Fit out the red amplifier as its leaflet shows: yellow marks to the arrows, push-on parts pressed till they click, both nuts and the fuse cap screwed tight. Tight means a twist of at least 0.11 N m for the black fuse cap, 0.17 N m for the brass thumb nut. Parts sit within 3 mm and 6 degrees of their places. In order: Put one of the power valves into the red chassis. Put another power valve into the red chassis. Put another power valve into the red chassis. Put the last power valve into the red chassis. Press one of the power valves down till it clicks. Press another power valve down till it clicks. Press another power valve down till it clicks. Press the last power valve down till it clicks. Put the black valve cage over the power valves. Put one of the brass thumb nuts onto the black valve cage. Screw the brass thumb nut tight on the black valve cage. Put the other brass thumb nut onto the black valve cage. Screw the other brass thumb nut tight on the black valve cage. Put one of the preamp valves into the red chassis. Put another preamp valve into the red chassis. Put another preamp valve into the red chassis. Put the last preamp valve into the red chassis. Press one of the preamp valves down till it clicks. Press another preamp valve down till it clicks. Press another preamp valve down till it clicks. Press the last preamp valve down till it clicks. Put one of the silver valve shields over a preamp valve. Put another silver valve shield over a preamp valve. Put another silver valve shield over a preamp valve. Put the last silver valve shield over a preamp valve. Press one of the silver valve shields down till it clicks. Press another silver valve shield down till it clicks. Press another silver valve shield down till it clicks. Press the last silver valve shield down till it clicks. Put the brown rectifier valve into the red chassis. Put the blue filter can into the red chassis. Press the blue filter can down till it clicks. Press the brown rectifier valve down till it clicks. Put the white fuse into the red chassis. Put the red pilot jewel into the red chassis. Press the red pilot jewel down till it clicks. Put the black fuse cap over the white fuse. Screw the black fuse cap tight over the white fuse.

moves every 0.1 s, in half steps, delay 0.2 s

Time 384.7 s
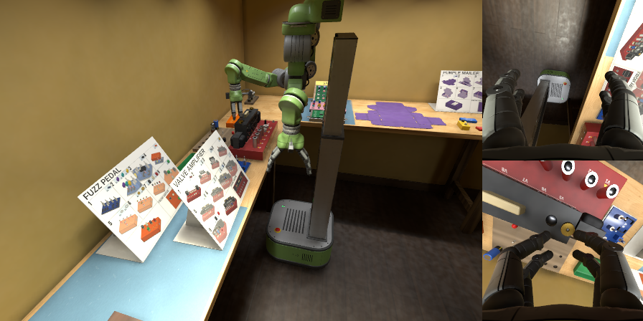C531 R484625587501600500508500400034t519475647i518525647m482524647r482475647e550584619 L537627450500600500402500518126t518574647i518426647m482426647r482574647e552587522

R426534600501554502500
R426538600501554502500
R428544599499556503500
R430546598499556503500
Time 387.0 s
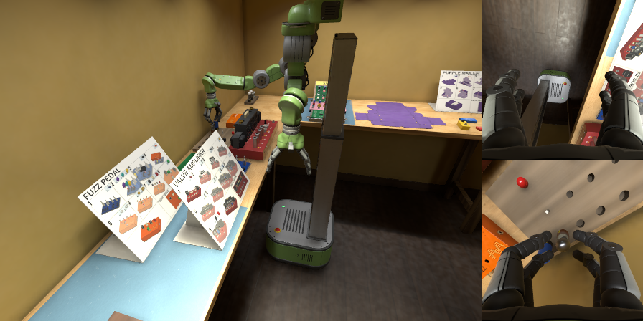C531 R446650636500600500423500436032t519476646i518524647m482524647r482476647e524588637 L537627450500600500402500518126t518574647i518426647m482426647r482574647e552587522

R504524500
R503524501
R503522501500500500500
R503520501
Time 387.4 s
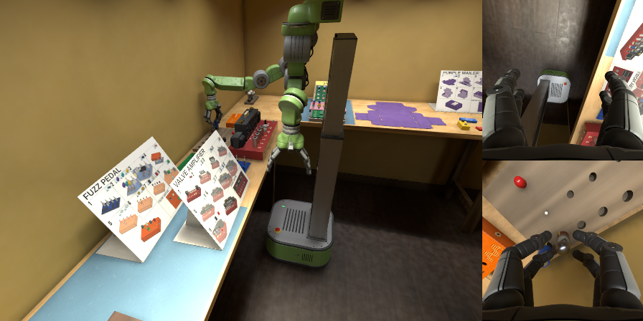C531 R447653636500600500423500436032t519476646i518524647m482524647r482476647e524588636 L537627450500600500402500518126t518574647i518426647m482426647r482574647e552587522

R503512501
hold
hold
hold
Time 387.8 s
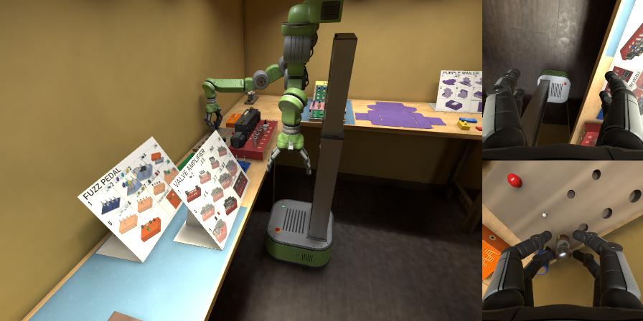C531 R447657636500600500423500436032t519476646i518524647m482524647r482476647e524589636 L537627450500600500402500518126t518574647i518426647m482426647r482574647e552587522

Rt500505500i500495500m500495500r500505500
hold
Rm500495500
Rt500502499i500495498m500495498r500505498
R504490502t500508496i500486494m500485494r500515494
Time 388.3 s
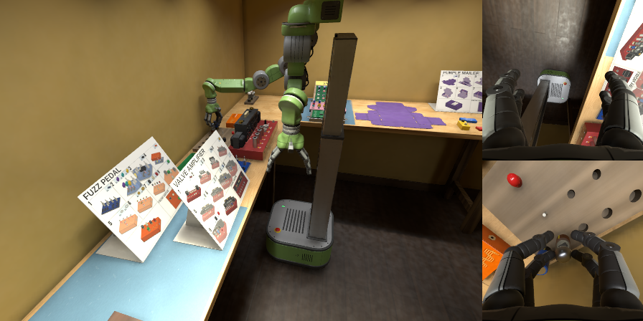C531 R447657636500600500423500436024t519480646i518520647m482522647r482479647e524589636 L537627450500600500402500518126t518574647i518426647m482426647r482574647e552587522

R504476502t500500501i500501500m500496500r500503500
R507458500499500498500t500499501i500503501
R515442497498500497500t500496502i500507503r500503500
R531428497494500487500m500495499
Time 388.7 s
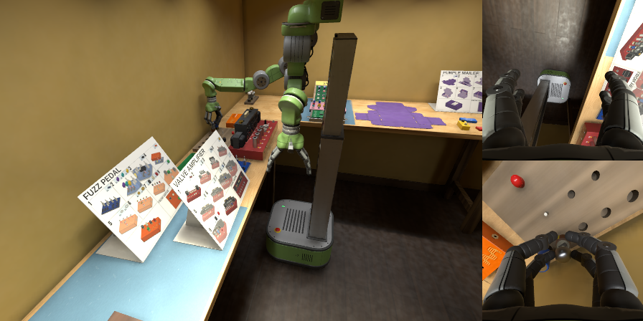C531 R447654636500600500423500436014t519484645i518513644m482521647r482479647e524589636 L537627450500600500402500518126t518574647i518426647m482426647r482574647e552587522

R552416493489502476500r500505499
R572410490487502475500m500494498
R587414484486500483500r500506498
R598426482488498496500m500494498
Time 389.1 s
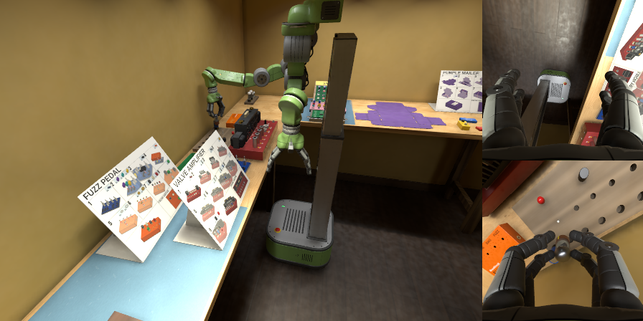C531 R455639634511599495423505437021t519481646i518518646m482521647r482479648e525585637 L537627450500600500402500518126t518574647i518426647m482426647r482574647e552587522

R601434480490498511500m500494498r500507498
R606438480491498520500m500493498r500507498
R610442479492496522500
R612446478494498523500m500492498r500508497
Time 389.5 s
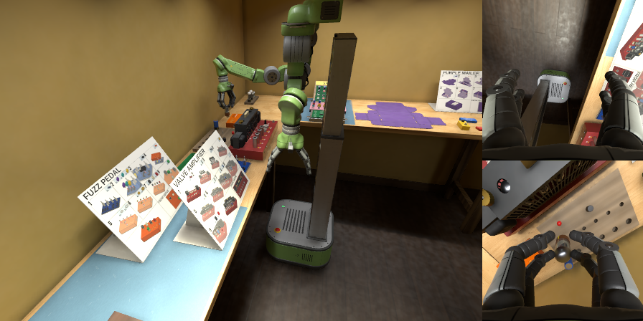C531 R474624630508599487423498436021t519481646i518518646m482521647r482479647e540583637 L537627450500600500402500518126t518574647i518426647m482426647r482574647e552587522

R614454477494504523500
R618464472491512520500
R620478465494518509500m500491497r500508497
R614494463495520496500r500509497
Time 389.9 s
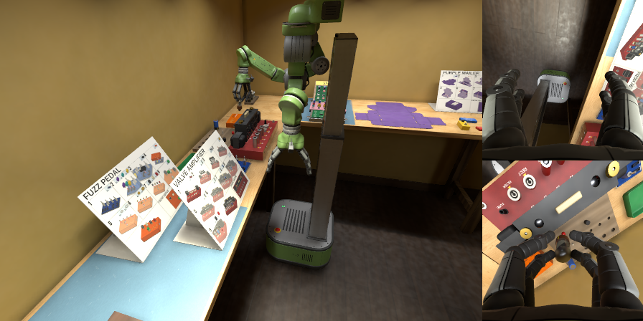C531 R497613625489598483424480438021t519481646i518518646m482521647r482479647e568587637 L537627450500600500402500518126t518574647i518426647m482426647r482574647e552587522

R597514462500514488500m500490497
R577536460506504484500
R559566459517494482500m500490497r500510497
R548588460522488483500
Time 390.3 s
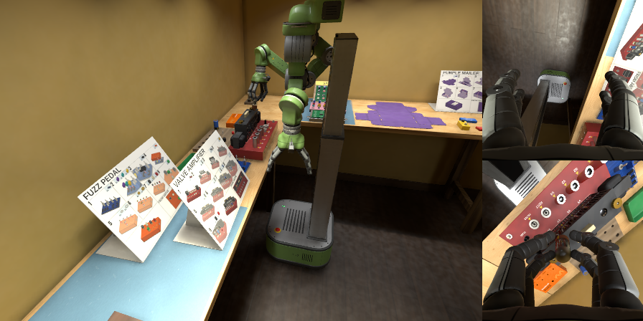C531 R517612618486597482418479447021t519481646i518518646m482521647r482479647e590590637 L537627450500600500402500518126t518574647i518426647m482426647r482574647e552587522

R534590468521488489500m500489497
R524578478516490492500r500511497e501526509
R515556486508492495500e502512506
R508536495m500488496e502506503
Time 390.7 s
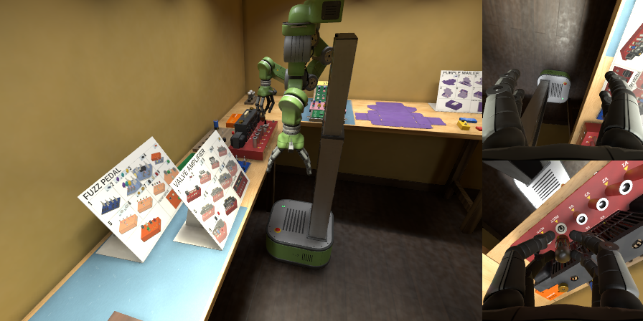C531 R528630609498600497421497439021t519481646i518518646m482520647r482479647e594596640 L537627450500600500402500518126t518574647i518426647m482426647r482574647e552587522

R504520500r500512497
R503508501500500500500
Rm500488496
Rm500487496r500513496
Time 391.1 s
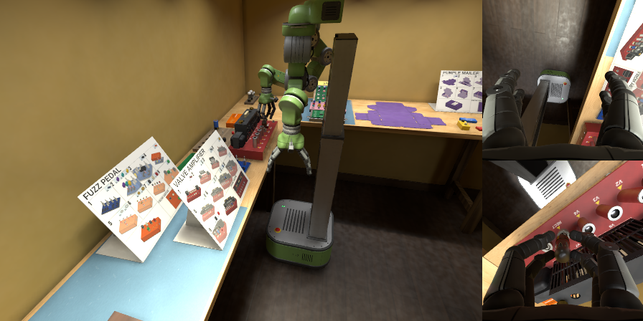C531 R529637608500600500422500437021t519481646i518518646m482520647r482479647e595598641 L537627450500600500402500519126t518574647i518426647m482426647r482574647e552587522

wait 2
Rr500514496
Rm500486495
R499500503
Rr500514495
R499500503r500515495
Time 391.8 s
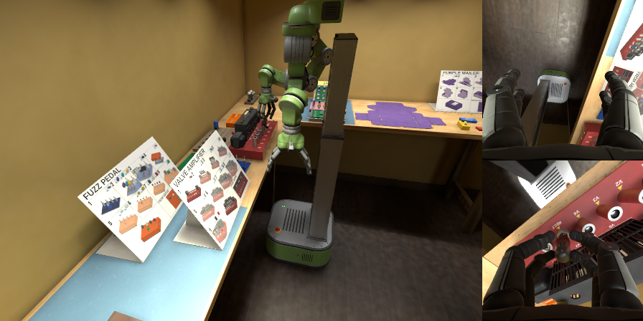C531 R529637608500600500422500437021t519481646i518518646m482520647r482480647e595598641 L537627450500600500402500518126t518574647i518426647m482426647r482574647e552587522

Rm500485495
hold
hold
R500502500500504500500r500516494
R497506499500510500500
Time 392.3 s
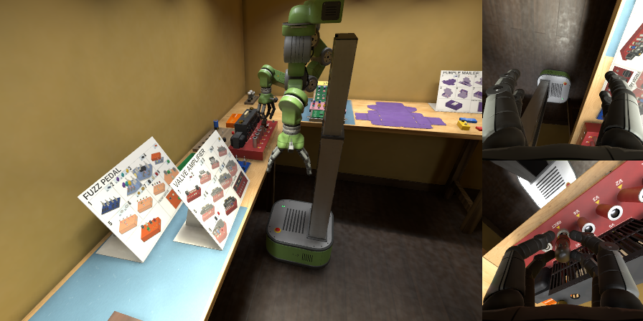C531 R529637608500600500422500437021t519481646i518518646m482520647r482480647e594598641 L537627450500600500402500518126t518574647i518426647m482426647r482574647e552587522

R497510499499508498500m500484494
R500512500499504498500r500516494
R501512502
R501512502m500483494
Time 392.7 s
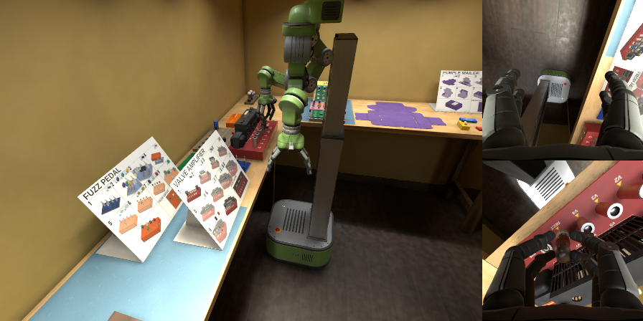C531 R529639608501600500419501441021t519481646i518518646m482520647r482480647e594599641 L537627450500600500402500518126t518574647i518426647m482426647r482574647e552587522

R501512502r500517494
R502512503
R501508502r500517493
hold
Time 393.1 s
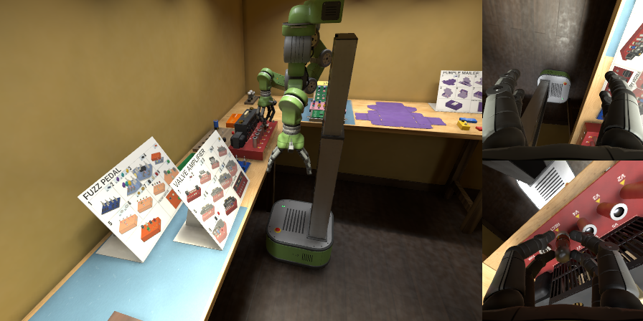C531 R529642607501600500419501441021t519481646i518518646m482520647r482480647e594601641 L537627450500600500402500518126t518574647i518426647m482426647r482574647e552587522

Rm500482493
Rr500517493
Rr500518493
Rm500482493
Rt500495500i500505500m500486494r500514494
Rt500493500i500507500m500489495r500511495
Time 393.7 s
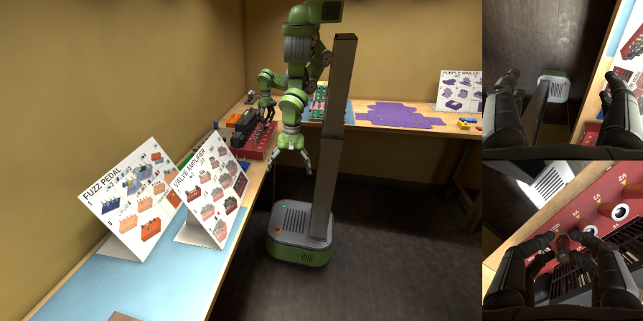C531 R529642607501600500419501441021t519481646i518518646m482520647r482480646e594601641 L537627450500600500402500518126t518574647i518426647m482426647r482574647e552587522

Rm500491495r500510495
Rr500509495
Rm500492496r500508496
Rm500493497r500507497
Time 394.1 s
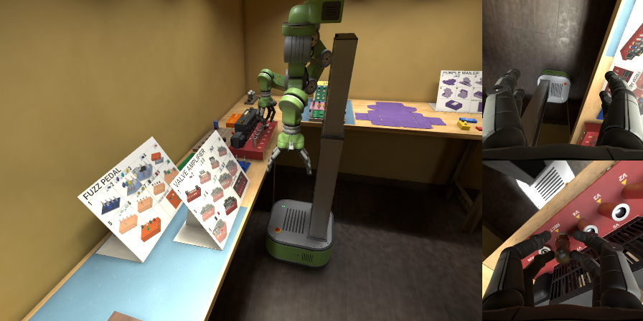C531 R529642607501600500419501441034t519475646i518524647m482520645r482480645e594601641 L537627450500600500402500518126t518574647i518426647m482426647r482574647e552587522

Rm500494498r500506498
Rm500495498r500505498
Rm500496499r500504499
hold
Rm500497500r500503500
Rm500498500r500502500
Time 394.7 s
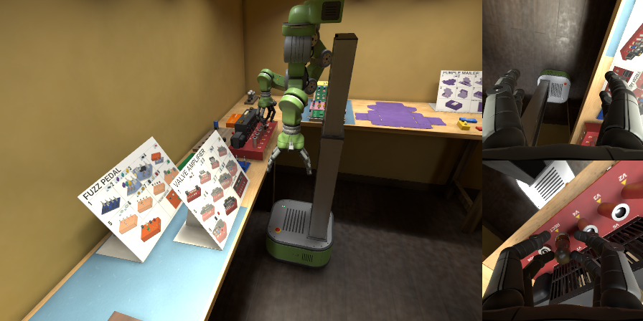C531 R529642607501600500419501441035t519474646i518525647m482521645r482479645e594601641 L537627450500600500402500518126t518574647i518426647m482426647r482574647e552587522

Rm500499500r500501500
Rm500499500r500501500
Rm500500501r500500501
Rm500501501r500499501
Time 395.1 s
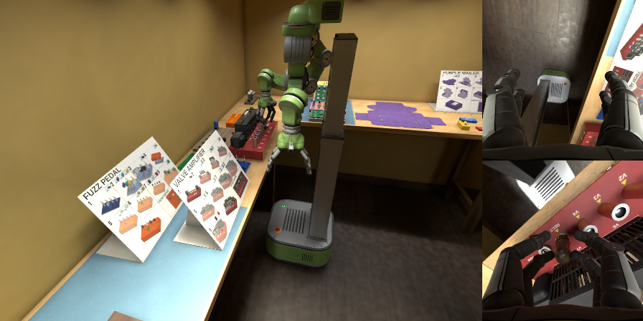C531 R529642607501600500419501441035t519474646i518525647m482522645r482478645e594601641 L537627450500600500402500518126t518574647i518426647m482426647r482574647e552587522

Rm500501501
Rm500502500r500498500
Rm500503500r500498500
R501496502t500501500m500502500
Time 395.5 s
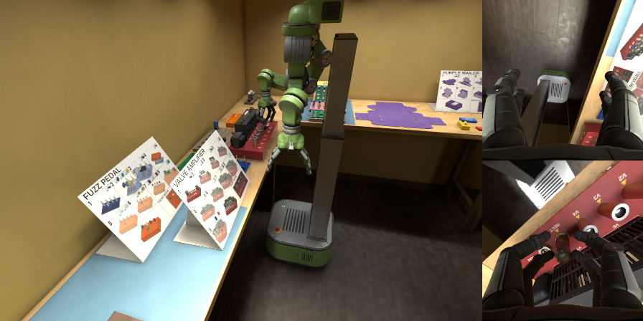C531 R529642607501600500419501441035t519474646i518525647m482523646r482477646e594601641 L537627450500600500402500518126t518574647i518426647m482426647r482574647e552587522

R501480502
R500464504
R493452512
R479446523497500502500
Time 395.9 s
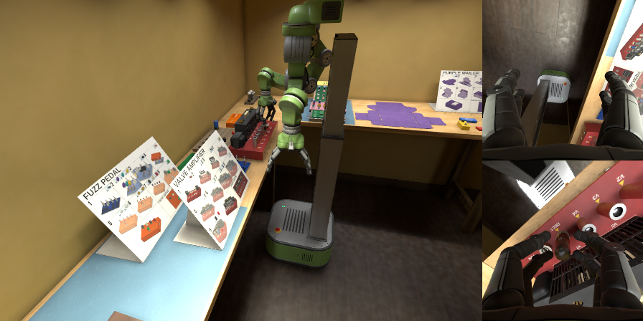C531 R529640607501600500419501441034t519475646i518525647m482525646r482476646e594600641 L537627450500600500402500518126t518574647i518426647m482426647r482574647e552587522

R453444545494500502500
R429446563491496504500
R412456573491490504500
R403472574492482503500
